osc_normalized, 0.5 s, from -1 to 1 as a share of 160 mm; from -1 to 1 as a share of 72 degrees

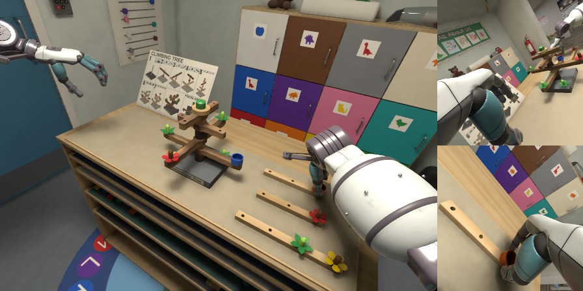R 899 -345 53, 1 -26 -96, 100 4 -1, 19, tips 21 31 153, 23 86 155, 8 54 86. L 747 488 243, 30 -29 -91, -66 62 -42, 74, tips 22 -11 153, 34 -105 155, 9 -105 155. Base. Camera 277 -255 572, 73 34 -59, 46 -88 7

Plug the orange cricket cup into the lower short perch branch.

[0.004, 0.047, 0.250, 0.000, 0.000, 0.000, 0.94, 0.000, 0.000, 0.000, 0.000, 0.000, 0.000, 0.000, 0.008, -0.036, 0.000, 0.000, 0.000, 0.000, 0.000, 0.000, -0.24, 0.000, 0.000, 0.000, 0.000, 0.000, 0.000, 0.000, 0.000, 0.000, 0.000, 0.000, 0.000]
